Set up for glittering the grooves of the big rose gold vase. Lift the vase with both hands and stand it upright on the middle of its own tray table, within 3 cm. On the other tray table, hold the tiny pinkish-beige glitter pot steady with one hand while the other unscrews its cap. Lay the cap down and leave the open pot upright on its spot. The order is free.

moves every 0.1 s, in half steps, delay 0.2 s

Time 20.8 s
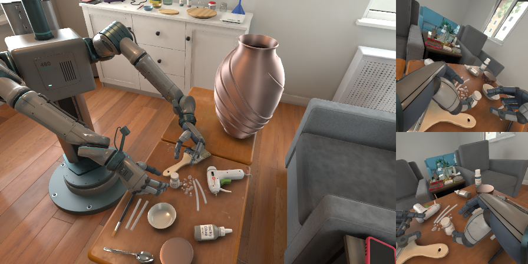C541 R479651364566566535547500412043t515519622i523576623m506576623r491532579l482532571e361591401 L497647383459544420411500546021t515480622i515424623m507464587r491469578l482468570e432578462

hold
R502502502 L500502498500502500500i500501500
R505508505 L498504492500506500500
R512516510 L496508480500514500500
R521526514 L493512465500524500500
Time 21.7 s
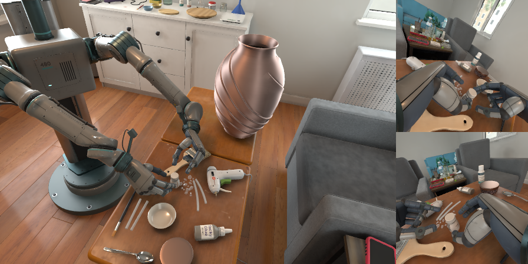C541 R483656367566566535547500412043t515519622i523576623m506576623r491532579l482532571e365595403 L494650375444544430422500562021t515480622i515425623m507464587r491469578l482468570e437586462

R516516507 L490510484500512500500
R511510506 L494506489500508500500
R505504505 L497502495
L498502498
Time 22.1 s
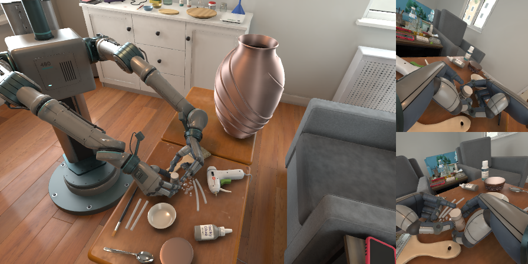C541 R487660369566566535546500411043t515519622i523576623m506576623r491532579l482532571e369601406 L491652371436544437429500571021t515480622i515425623m507464587r491469578l482468570e441596461

R500500500
hold
hold
hold
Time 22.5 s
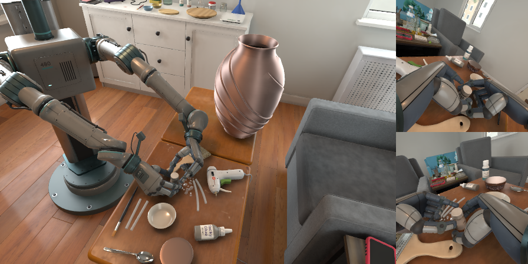C541 R488661369567566535546500411043t515519622i523576623m506576623r491532579l482532571e370602407 L491653370435544438431500572021t515480622i515425623m507464587r491469578l482468570e441597461

R498498498t500505500i500496500m500495500
hold
Rt500505500m500494500
Rt500504500i500497500m500494500
Rt500504500i500497500m500494500
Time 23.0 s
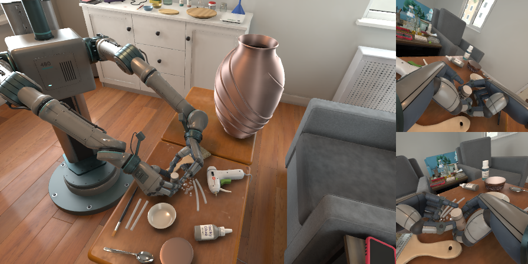C541 R488660369567566535546500411036t515522622i523573623m506573623r491532579l482532571e369602406 L491653370435544438431500572021t515480622i515425623m507464587r491469578l482468570e441597461

Rm500494500
Rt500499500i500497500m500499499
Ri500497500m500500499
Ri500497500
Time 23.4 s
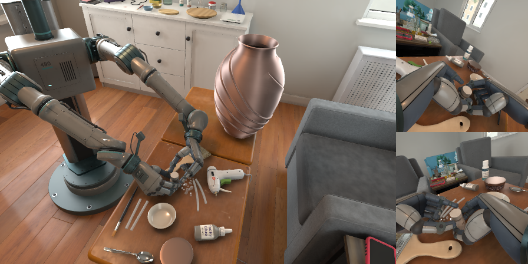C541 R488660369567566535546500411028t515525622i523570623m506567624r491532579l482532571e369602406 L491653370435544438431500572021t515480622i515425623m507464587r491469578l482468570e441597461

Ri500497500
Ri500497500
Rt500502500i500501500
Rt502520494i499492498m500491497r500499497l501500498
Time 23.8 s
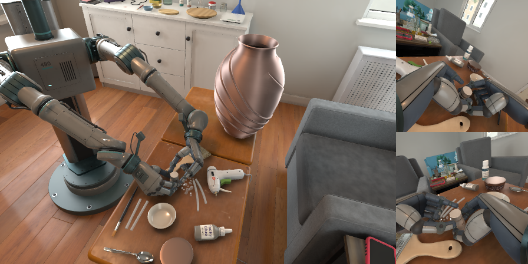C541 R488660369567566535546500411028t515523622i523567623m506567623r491532579l482532571e369602406 L491653370435544438431500572021t515480622i515425623m507464587r491469578l482468570e441597461

Rt504537484i498483495m499482493r500499496l502499496
Rt507545474i497475491m499477488r500499496
Rt506543476i497474491r500499496l502499496
Rt506543476i496473490m500476488r500499496l501499496
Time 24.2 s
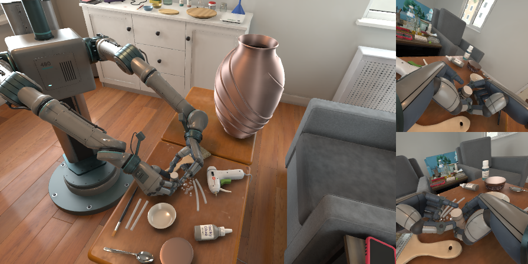C541 R488660369567566535546500411023t515528621i524566623m506565622r492531576l482532568e369602406 L491653370435544438431500572021t515480622i515425623m507464587r491469578l482468570e441597461

R500504500m500477489r500499496l501499496
R500508500r500499496l501499496
R500510500t504543475i504473491m500479490r500499496l501500496
R500510502t503545474m498480490r500499496
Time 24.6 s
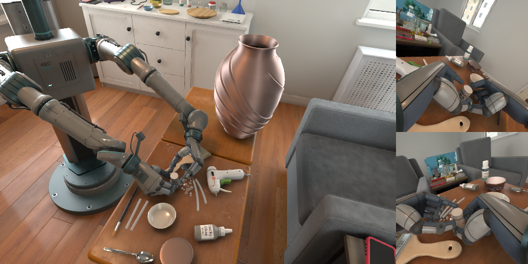C541 R488660369567566535546500411022t517528621i515566622m505563621r492530572l483530563e369602406 L491653370435544438431500572021t515480622i515425623m507464587r491469578l482468570e441597461

Ri503476491r500499496
Rt502545473r500499496l500501498
R500510502
hold
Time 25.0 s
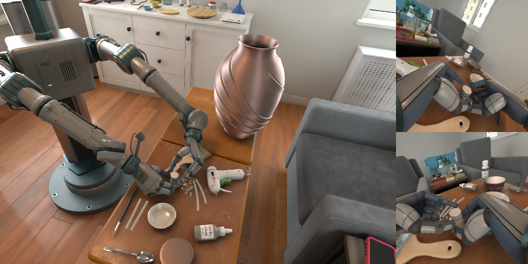C541 R488661369567566535546500411022t518527622i522565623m506562621r492528568l484530559e369602406 L491653370435544438431500572021t515480622i515425623m507464587r491469578l482468570e441597461

Rt505542475i494475491m499482491r500500497 L500502498
L493504497
L489506496
Rt512539477i493474490m501481490r500501498
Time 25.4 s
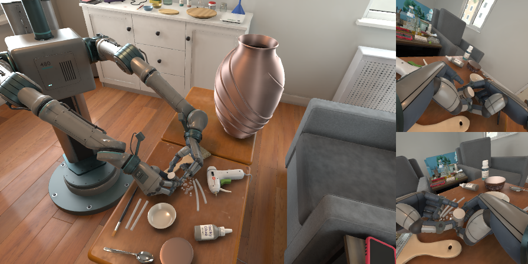C541 R488661369567566535546500411017t509531620i527565623m504561621r492528565l483531557e369602406 L490653370435544438430500572021t515480622i515425623m507464587r491469578l482468570e441597461

L498502498
Rt513539477i496472489
Rt506525485i502483494m498486494 Lt500495500i500508500
Rt506525485 L500500500
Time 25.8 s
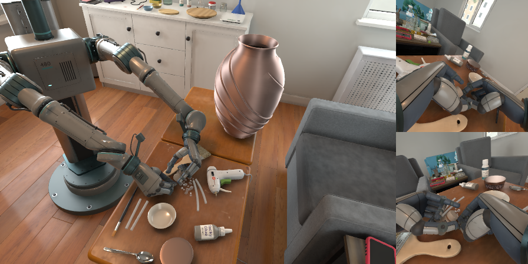C541 R487662369567566535546500411000t515547614i518554619m507553617r492529564l483531557e369603406 L489653370435544438431500572021t515480622i515425623m507464587r491469578l482468570e440596461

Rt498490509i500509503m499507506r499503513l499501514 Lt500495500i500508499
Rt499492508i501505502m500505505 Lt500496500i500506499
Rt499495506i501503501m500503504 Lt500496500
Ri500499500m500501503 Lt500496500i500500501
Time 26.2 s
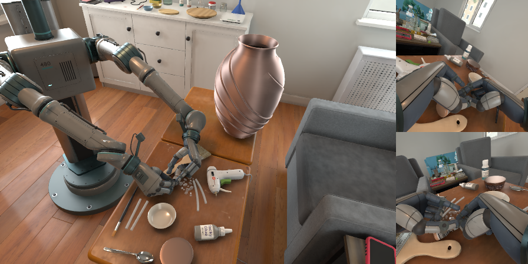C541 R488661369567566535546500411000t516547618i523558622m506552619r492530572l483531564e369603406 L489653370435544438431500572011t515476622i515434623m507464587r491469578l482468570e440596460

Ri500496499m500500502r500500501 Lt500495500
R502502500500500500500t499501500i500496499 Lt500495500i500500501
Ri500496499 Lt499495500i500503500
Ri500497499 Lt500495500i501505499
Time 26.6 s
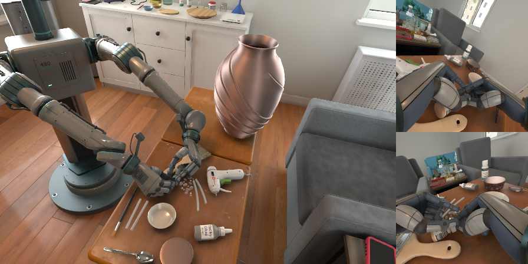C541 R487661369567566534546500411000t516542622i524557622m506550621r492532578l482532570e369602406 L489653370435544438431500572006t515470622i515435623m507464587r491469578l482468570e440596460

Rt499504498i500499500 Lt500495500i501505499
Rt502523489i498491497m499492496r500499497l501500498 Lt500496500
Rt504533480i496485494m499486492r500499496l502499496 Lt500496500i499497501
Rt503523487i497489496m499490494r500499496 Lt500496500
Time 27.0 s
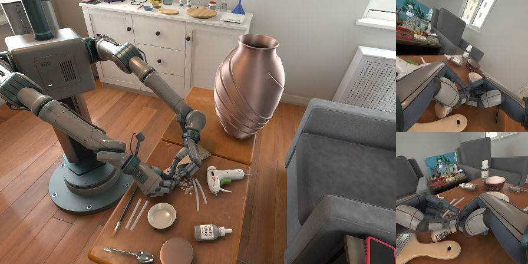C541 R488661368567566534546500411000t516543622i524554621m506550622r492532579l482532570e369602406 L489653370435544438430500572000t515464622i516440622m507464587r491469578l482468570e440596461

Rt502513494i499494498m501495498r500499496l502499496 Lt500495500
Rt500503498i502499500m499501501r500499496l501499496 Lt500495500i501503500
Rt498501499i501501500m498503502r500499496l501499496 Lt500495499i501504499
Rr500499496l501500497 Li501505499
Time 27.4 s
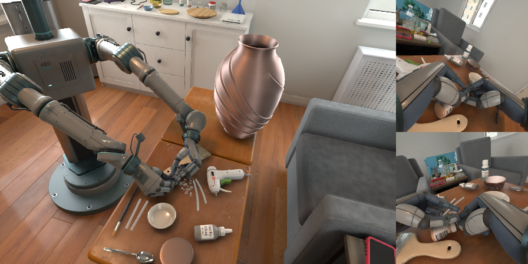C541 R488661369567566535546500411000t517546621i523554621m507548621r492530574l483531565e369602406 L489653370435544438430500572000t515461623i516437622m507464587r491469578l482468570e440596461

Rt499501499r500499496l500501499
Rr500500497 Li499496501
Rl500501501
Rm499502501r500500499l500501502 Li500501500
hold
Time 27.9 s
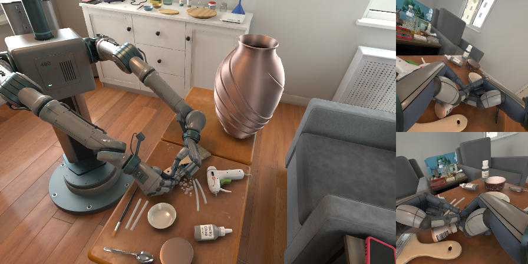C541 R488661369567566535546499411000t516545621i524555621m505549622r492529570l483531561e369602406 L489653370435544438430500572000t516460623i516439622m507463587r491469578l482468570e440596461

Lt499499499i500504499
R498504498t499500499i500501500m499504501r499500500l501500502 L500498500t499512499i499492501
R493500497t499490501i501507501m500511502r499501503l500500502 L500494500t499517499i499487501
R486494493t499478501i502518502m500522502l500500502 L502486500
